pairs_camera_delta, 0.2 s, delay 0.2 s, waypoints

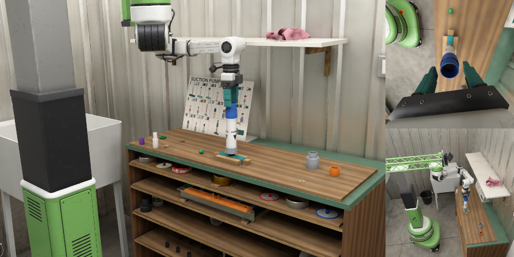R 157 -107 1698, 3 97 26, 46 -24 85, 63. Base. Camera 607, -3 -97 -26

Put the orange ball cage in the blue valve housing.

position x=-1 y=-24 z=-6 rotation rx=+0.3 ry=+0.0 rz=+0.4 | base forward=+0 left=-1 turn_left=+0.0
